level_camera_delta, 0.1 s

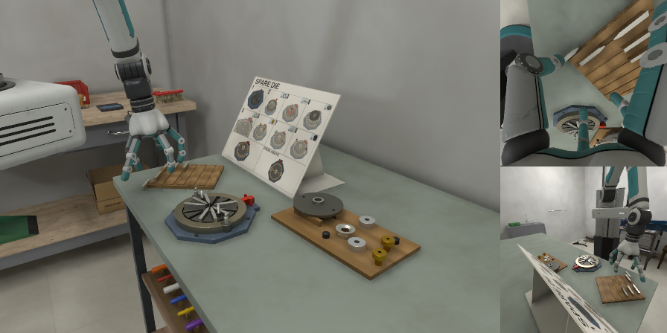R -254 363 934, 13 99 -2, 98 -14 -17, 99, tips 0 -58 147, 113 -36 129, 34 47 146, -34 47 147, -113 -36 129. Base. Camera 433, -1 37 93, 100 3 0

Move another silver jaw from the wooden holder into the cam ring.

R479499493501497506486t500509500i499500501m495493500r505493500l500500500 B500500500
